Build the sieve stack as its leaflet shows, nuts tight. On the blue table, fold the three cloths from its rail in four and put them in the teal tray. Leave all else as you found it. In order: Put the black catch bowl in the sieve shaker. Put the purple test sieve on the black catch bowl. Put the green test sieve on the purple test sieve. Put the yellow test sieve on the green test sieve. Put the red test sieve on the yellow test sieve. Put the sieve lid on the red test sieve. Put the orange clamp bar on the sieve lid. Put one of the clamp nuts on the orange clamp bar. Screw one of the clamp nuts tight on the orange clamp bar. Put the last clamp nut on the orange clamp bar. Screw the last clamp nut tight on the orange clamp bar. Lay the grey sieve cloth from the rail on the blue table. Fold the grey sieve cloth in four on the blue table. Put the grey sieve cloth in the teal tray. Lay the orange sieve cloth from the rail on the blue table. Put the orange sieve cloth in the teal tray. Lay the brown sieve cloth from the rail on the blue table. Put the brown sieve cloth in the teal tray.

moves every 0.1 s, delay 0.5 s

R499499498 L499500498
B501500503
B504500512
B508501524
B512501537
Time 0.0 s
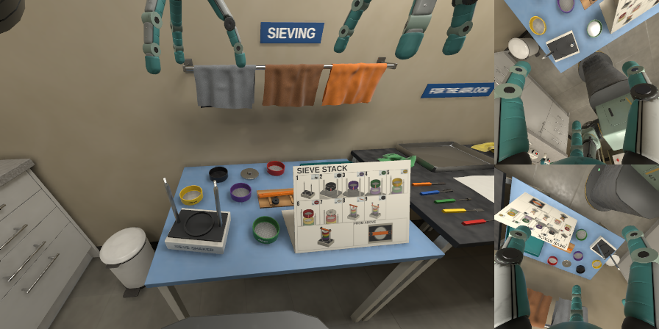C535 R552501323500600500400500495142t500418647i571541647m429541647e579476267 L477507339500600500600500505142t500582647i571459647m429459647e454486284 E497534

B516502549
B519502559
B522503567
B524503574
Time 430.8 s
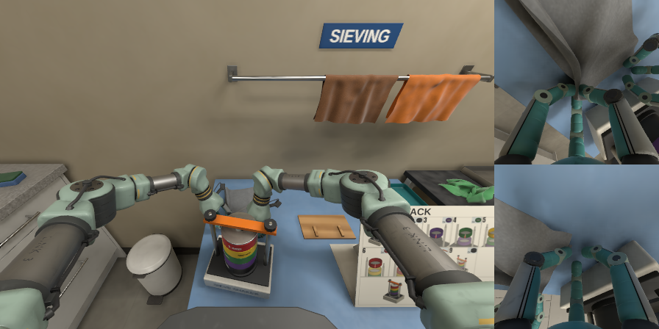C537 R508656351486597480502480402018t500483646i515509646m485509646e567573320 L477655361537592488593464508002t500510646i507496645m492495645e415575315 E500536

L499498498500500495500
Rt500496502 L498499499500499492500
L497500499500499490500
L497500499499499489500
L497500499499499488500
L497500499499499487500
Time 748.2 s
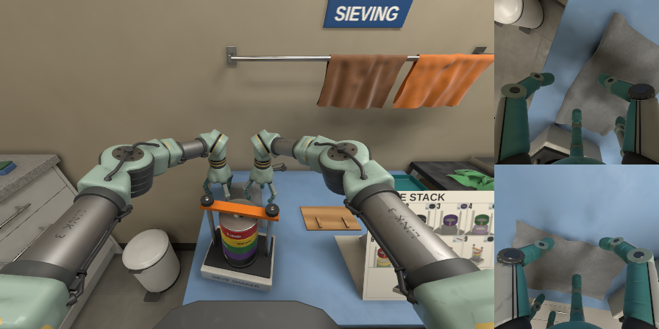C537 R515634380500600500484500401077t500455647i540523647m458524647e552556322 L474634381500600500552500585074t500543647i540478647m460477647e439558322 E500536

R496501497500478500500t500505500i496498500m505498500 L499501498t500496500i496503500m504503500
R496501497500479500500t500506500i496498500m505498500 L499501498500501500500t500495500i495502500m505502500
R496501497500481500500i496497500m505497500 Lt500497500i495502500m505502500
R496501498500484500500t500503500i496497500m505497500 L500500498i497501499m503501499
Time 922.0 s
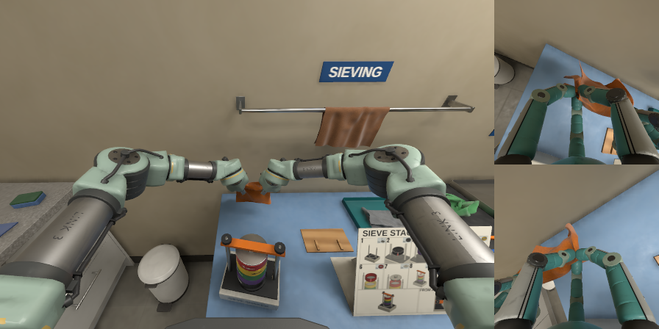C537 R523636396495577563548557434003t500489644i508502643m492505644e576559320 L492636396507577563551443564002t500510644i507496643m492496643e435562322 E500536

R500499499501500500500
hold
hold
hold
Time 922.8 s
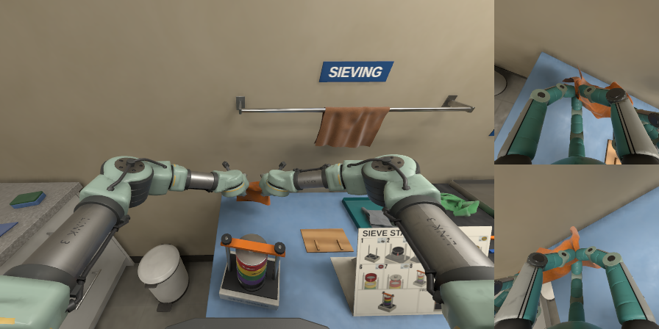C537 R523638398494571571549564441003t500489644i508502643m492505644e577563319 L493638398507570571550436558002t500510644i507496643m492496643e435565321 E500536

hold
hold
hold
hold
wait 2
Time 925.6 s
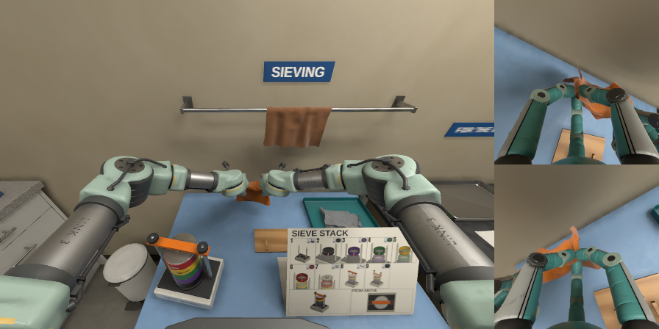C537 R523639398494571571549564441003t500489644i508502643m492505644e577563319 L493638398507570571550436558002t500510644i507496643m492496643e435565321 E500536

B499431501
B500434501
B500437501
B500440501
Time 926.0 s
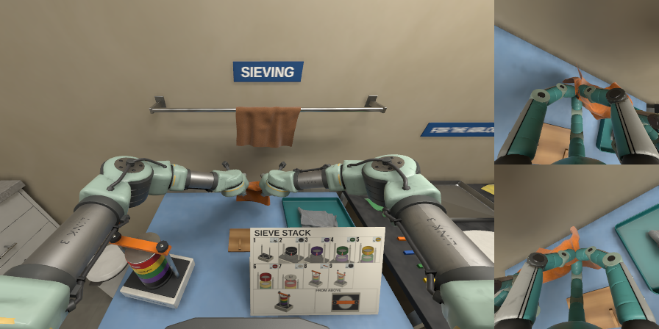C537 R523638398494570571549564441003t500489644i508502643m492505644e577563319 L492638398507570571550436558002t500510644i507496643m492496643e435565321 E500536

R498498498500500499500 B499443501
R498498498 B499447502
B499452501
B500458501
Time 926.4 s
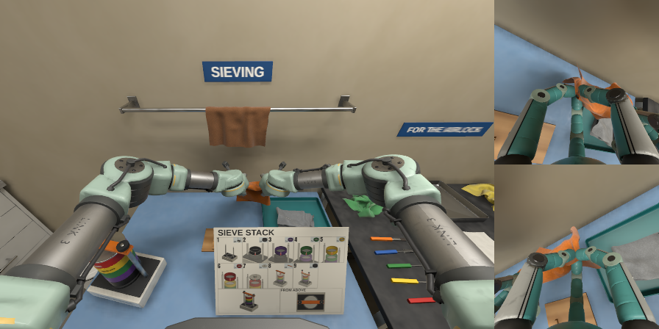C537 R523638398494570571549564441003t500489644i508502643m492505644e576563319 L492638398507570571551436558002t500510644i507496643m492496643e434565321 E500536

B500464500
R497499499 B500470501
B500475501
B500481501
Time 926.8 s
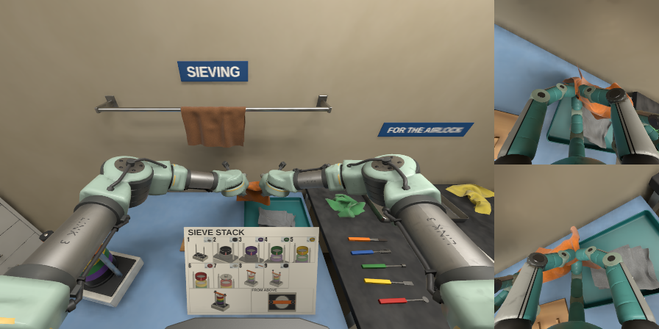C537 R523638398494571571549563441003t500489644i508502643m492505644e576563319 L492638398507570571551436558002t500510644i507496643m492496643e434565321 E500536

B500488500
hold
hold
hold
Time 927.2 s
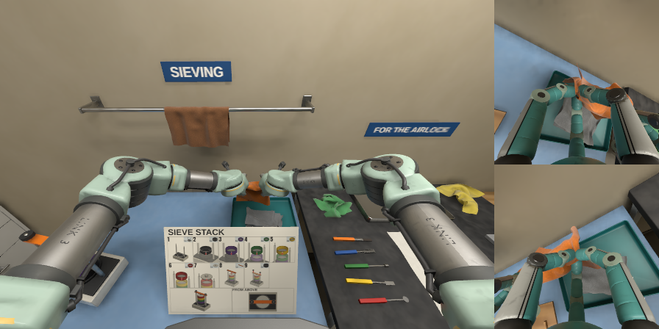C537 R523639398494571571549563441003t500489644i508502643m492505644e575563319 L492638398507570571550436558002t500510644i507496643m492496643e434565321 E500536

hold
hold
hold
hold
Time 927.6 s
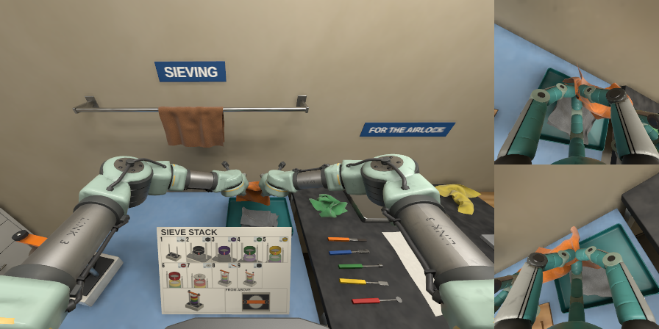C537 R523638398494571571549563441003t500489644i508502643m492505644e576563319 L492638398507570571550436558002t500510644i507496643m492496643e434565321 E500536

hold
hold
hold
R501500501 L501500501
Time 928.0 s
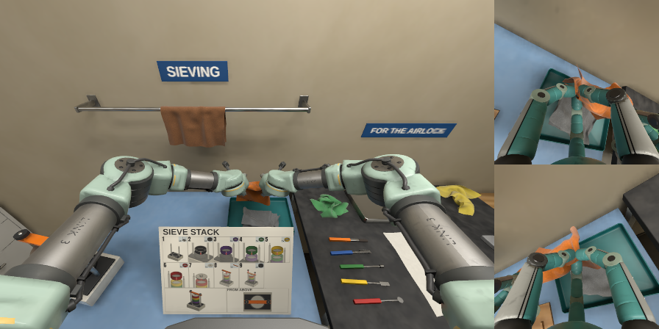C537 R523638398495571571550563441003t500489644i508502643m492505644e577563319 L493638398507570571550436558002t500510644i507496643m492496643e436565321 E500536

R504503504 L503503503
R507506507 L507506507
R508508510501500500500 L508508510
R510511513 L510510512501501500500
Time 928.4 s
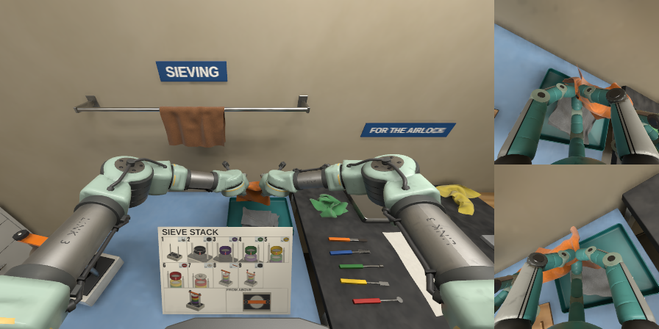C537 R523638398495571571550563441003t500489644i508502643m492505644e577563319 L493638398507570571550436558002t500510644i507496643m492496643e435565321 E500536

R511513514502501500500 L510513514
R511515514 L510515513
R509515513502501500500 L509515513501500500500
R508516512 L508515512
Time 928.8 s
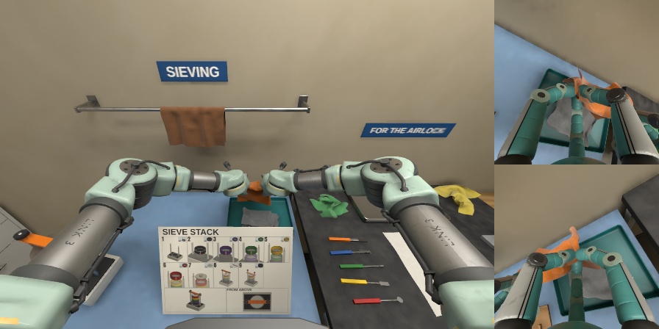C537 R525641400495571571550563441003t500489644i508502643m492505644e577565319 L494640401507570571550436558002t500510644i507496643m492496643e439568321 E500536

R507516511 L507516511502501500500
R506516510501501500500 L506516511
R505515508 L504517509
R504514506502501500500 L504514507
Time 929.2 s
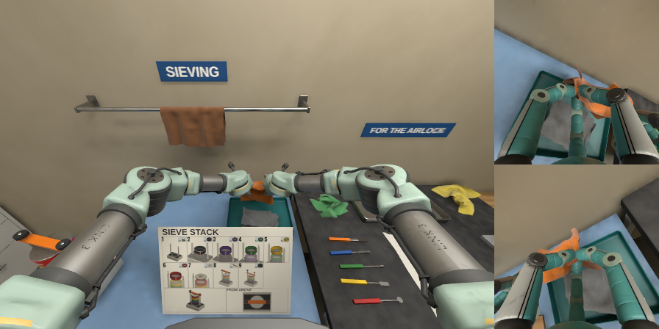C537 R529646406495569572549564441003t500489644i508502643m492505644e575571319 L498646406508570571551436557002t500510644i507496643m492496643e446574321 E500536

R503513504 L502513503502500500500
R501512500 L501511499501500500500
R500509497500500500500 L499509496
R500507494 L499507493
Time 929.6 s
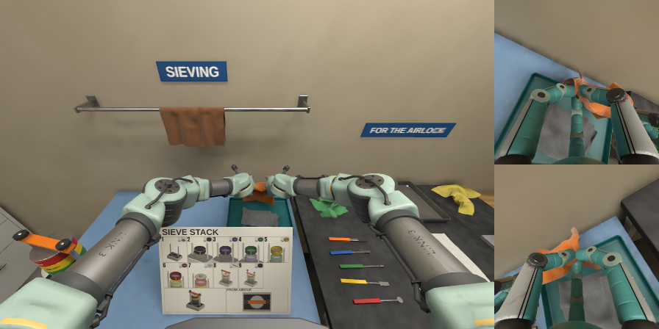C537 R531652410496569572548565441003t500489644i508502643m492505644e572577318 L500652411508569572552435556002t500510644i507496643m492496643e454581319 E500536

R499506492499500500500 L499505492
R499506491 L499505490499500500500
R499506490499500500500 L498505489
R500505490498500500500 L498504488498500500500
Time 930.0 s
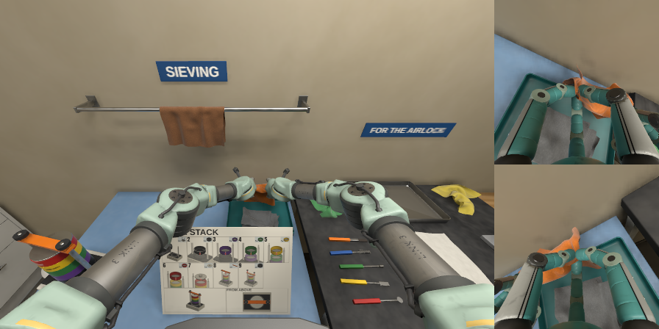C537 R532657411496568573548566442003t500489644i508502643m492505644e569581317 L501657412508568572552435556002t500510644i507496643m492496643e459586316 E500536

R500504489498500500500 L498504488498500500500
R499503489497500500500 L498503488497500500500
R499503488497500500500 L498503488497500500500
R499503488497500500500 L498503487497500500500
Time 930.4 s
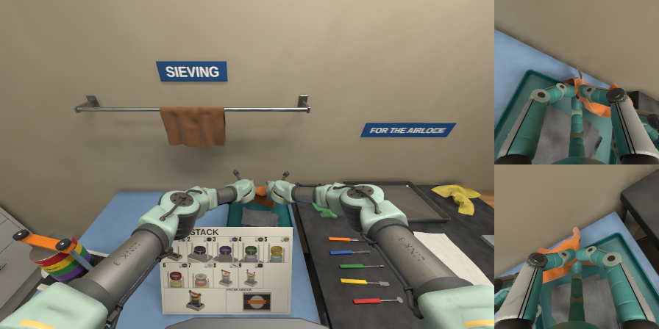C537 R532660409496569572548565441003t500489644i508502643m492505644e570583317 L501660410508569572552435556002t500510644i507496643m492496643e459587316 E500536

R499503487497500500500e499498501 L499502486497500500500
R499503486497500500500 L499502485497500500500
R499502485497500500500 L498502485497500500500
R500502486 L498501486
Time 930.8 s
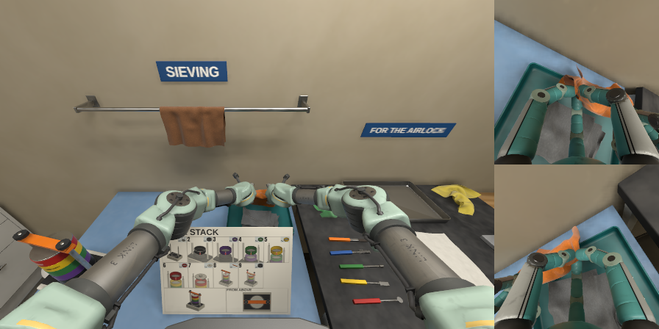C537 R532662406496571570548563439003t500489644i508502643m492505644e571583317 L501662407508571570552437558002t500510644i507496643m492496643e456587317 E500536

R500500488498500500500 L499500488498500500500
R500500490 L499499490
R499499492 L499500492498500500500
R499499495499500500500
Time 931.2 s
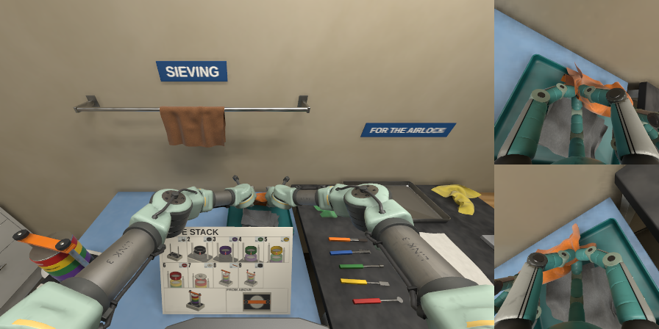C537 R531663402496573568548561437003t500489644i508502643m492505644e573581317 L501663403508574567552439560002t500510644i507496643m492496643e453586317 E500536

L499499496
hold
hold
hold
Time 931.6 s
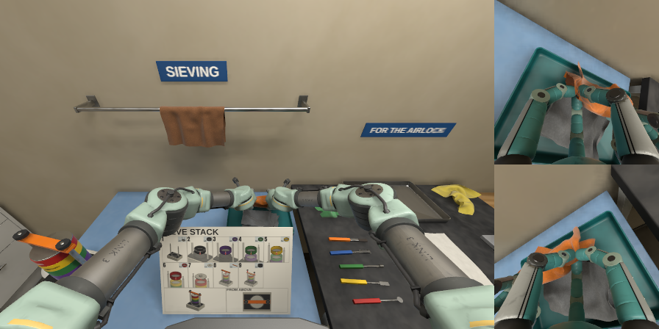C537 R532664399496575566548560436003t500489644i508502643m492505644e575581317 L501664400508575566552440561002t500510644i507496643m492496643e451585318 E500536

hold
hold
L500498497
R499498497
hold
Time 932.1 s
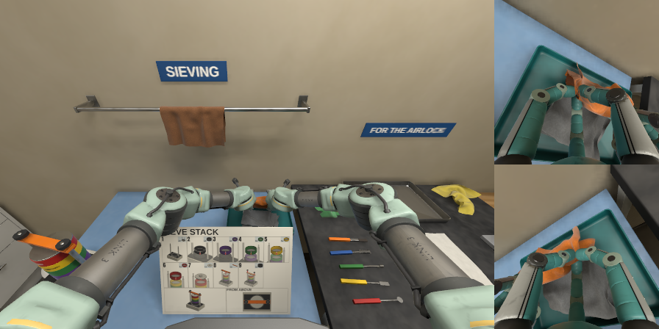C537 R531664399496575566548559435003t500489644i508502643m492505644e575581317 L501664399508575565552441562002t500510644i507496643m492496643e451585318 E500536

hold
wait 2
R500499497499500500500 L499499496499500500500
R500500495498500500500 L499500495498500500500
R500502493496500500500 L499501493497500500500
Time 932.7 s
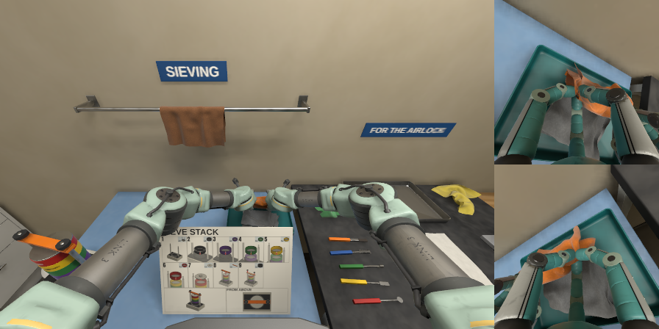C537 R531664399496575566548559435003t500489644i508502643m492505644e575580317 L501664399508575565552441562002t500510644i507496643m492496643e451585318 E500536

R500503492495500500500 L499502492495500500500
R500505490493500500500 L499503489493500501500
R500505489492500500500 L499505488492500501500
R499506487491500500500 L499506487491500501500
R499506487491500500500 L498506487491500500500
R499507487491500500500 L498506487491500500500
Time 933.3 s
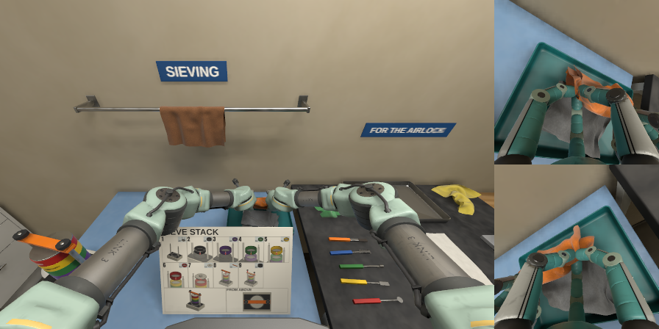C537 R531665397495578563548557433003t500489644i508502643m492505644e575580317 L501665398508578562552443564002t500510644i507496643m492496643e451585318 E500536

R500507487491500500500 L498506487491500500500
R500508487490500500500 L498507487490500500500
R499508487490500500500 L499507487490501500500
R499508487490500500500 L499508488490500501500
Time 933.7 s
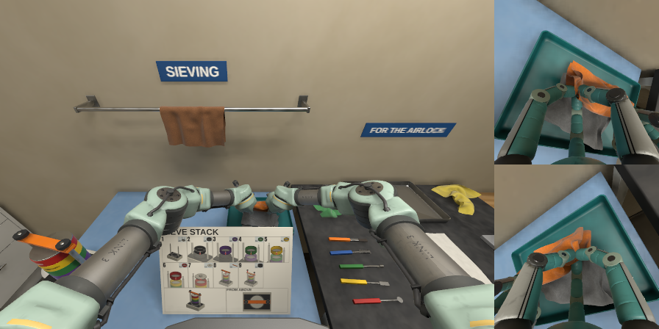C537 R531668393495584555547550428003t500489644i508502643m492505644e574579317 L501668394507584554552450569002t500510644i507496643m492496643e452584318 E500536

R499508488491500500500 L499508488491500501500
R499508488490500500500 L499507488491500501500
R499507488490500500500 L499506488491500500500
R499505489491500500500 L499505488491500500500
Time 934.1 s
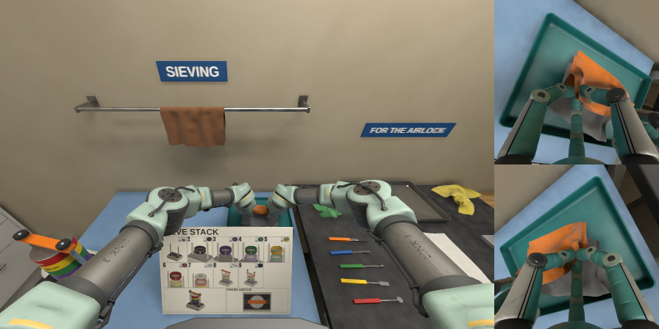C537 R531671389495589545547541422003t500489644i508502643m492505644e573579317 L500671390508589544552459574002t500510644i507496643m492496643e453585318 E500536

R499504489492500500500 L499505488492500500500
R499503491494500500500 L499503490493500500500
R499502491495500500500 L498502491495500500500
R499501493496500500500 L499500493496500500500
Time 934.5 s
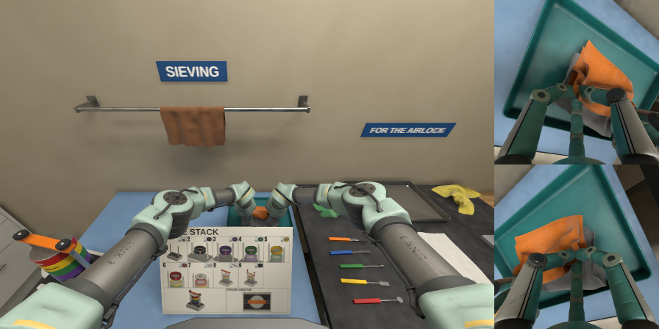C537 R531675386495594534547532418003t500489644i508502643m492505644e570581317 L500674386507594534553468578002t500510644i507496643m492496643e456587317 E500536

R500500494497500500500 L499500493497500500500
hold
hold
hold
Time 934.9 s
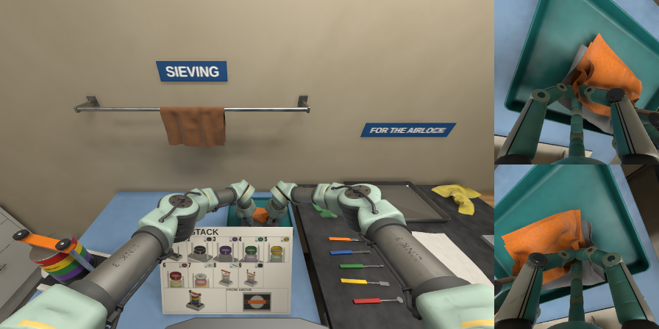C537 R531677383495596526547525416003t500489644i508502643m492505644e568582317 L500676384507596525553475581002t500510644i507496643m492496643e459589316 E500536

hold
hold
L498497497
L497497496
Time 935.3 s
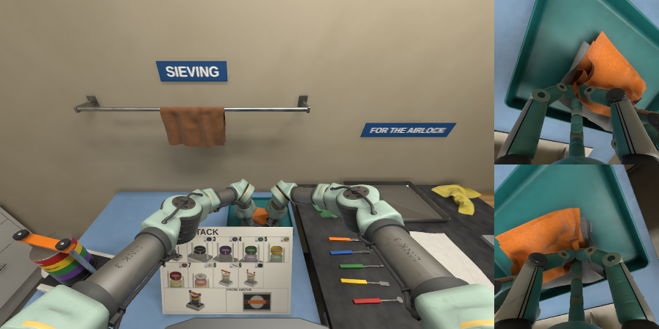C537 R531677382495597523547523415003t500489644i508502643m492505644e568583317 L500677382507597523553477582002t500510644i507496643m492496643e461589315 E500536

hold
hold
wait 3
R500498497 L499497496
R499498496 L499497495
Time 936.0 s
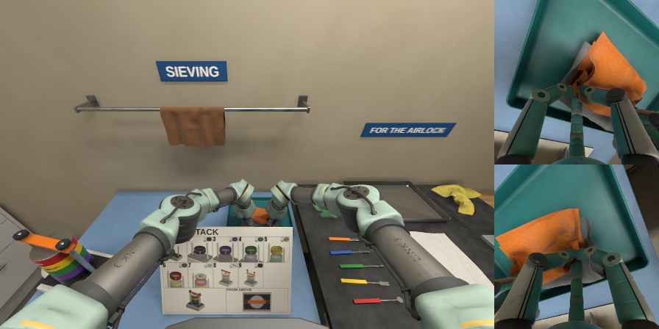C537 R531677382495597523547523415003t500489644i508502643m492505644e568583317 L500677382507597523553477582002t500510644i507496643m492496643e460589315 E500536

Rt500512494
R500498496t500508496i489497495m511494494 L499497495t500493497i491506494m511506494
R500498496t500499500i500503501m500500499 Lt500502501i501500500m500499500
R500497496t500493502i507507504m493504503 L498497496t500508503i508496503m493495503
R500497496t500491502i508508504m491505503 L498497496t500510503i510494504m490494503
Rt500491502i510507503m490505503 L498497496t500509502i510494503m490494503
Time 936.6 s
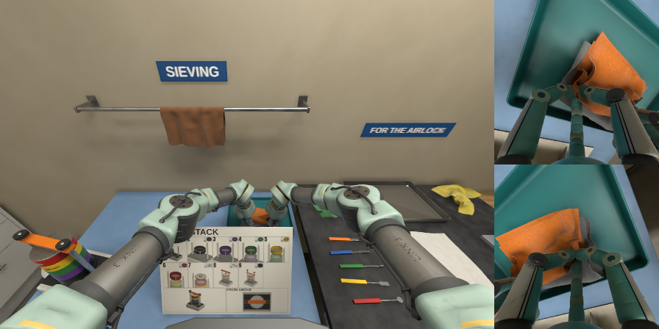C537 R531677381495597523547523415003t500489644i508502643m492505644e568583317 L500677382507597523553477582002t500510644i507496643m492496643e459589316 E500536

R500497496t500495501i505504501m495503501 L498496496m494497501
R500497497t500496500i505503500m495503500 L498496496t500504500i505497500m496498500
R500497497 Lt500503500m497498500
R501497497t500495500i504502500m496502500 L499497496t500504500i504498500m496498500
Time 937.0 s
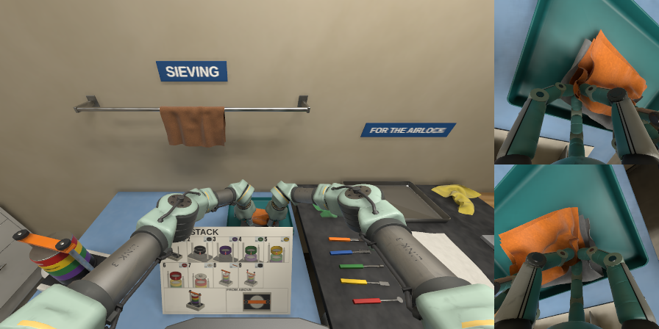C537 R531677381495597523547523415015t500483646i513507646m487508646e569582317 L500677381507597523553477582015t500517646i513493645m487492645e458588316 E500536

R501496497t500497500 L499496496t500503500i503498500
R501496497t500495500i505502500m496502500 Lt500505500i504498500m496498500
R500496497t500497500i503502500 L498496496i503498500m497498500
R500496497t500495500i505503500m495503500 L498496496t500505500i504497500m495497500
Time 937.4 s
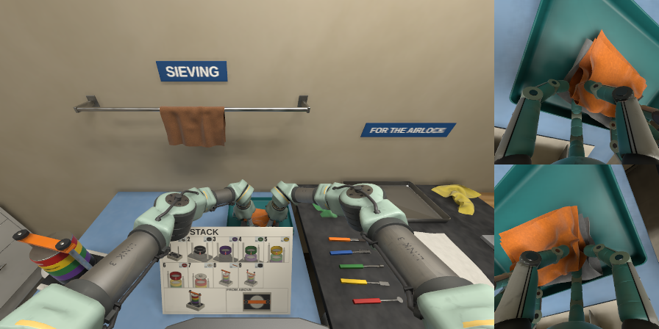C537 R531677380495597523547523415030t500477647i520512647m480512647e570582317 L500676381507597523553477582030t500523647i520488646m480489646e456588316 E500536

R500496498t500497500i503502500m497502500 Li503498500
R500495498t500496500i504502500m496502500 L498495497t500504500i504498500m496498500
R500494497t500497500m497502500 L498494497t500503500m497498500
R501492497t500496500i503502500m496502500 L498492497t500503500i504498500m497498500
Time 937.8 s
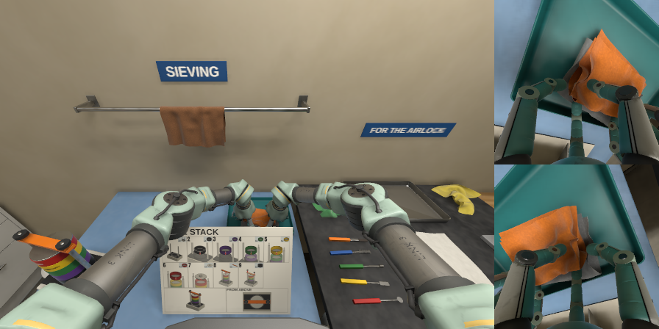C537 R532676380495597523547523415039t500472647i524514647m476514647e571581317 L499676380507597523553477582040t500528647i524486647m476486647e456587317 E500536

R501490497t500497500i503502500 L497490497t500503500m497498500
R502488498t500496500i503502500m497502500 L497488497t500503500i503498500m497498500
R501487498t500497500i503502500m497502500 L497486497t500503500i503498500m497498500
R502486498t500497500i503502500m497502500e500490502 L497485498t500503500i503498500m497498500
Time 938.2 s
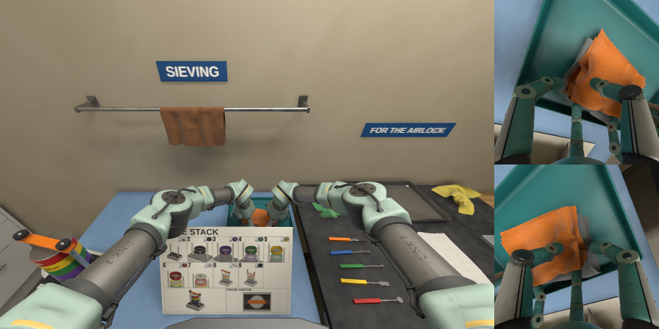C537 R532675380495597523547523415049t500467647i528516647m472516647e571580317 L499675380507597523553477582050t500533647i528484647m472484647e454586317 E500536

R502484498500501500500t500498500 L497484498i502499500m498499500
R502482498500502500500 L497483498501498500500
R503481498501504500500 L496481498502495500500
R503479498502505500500 L495478498502493500500
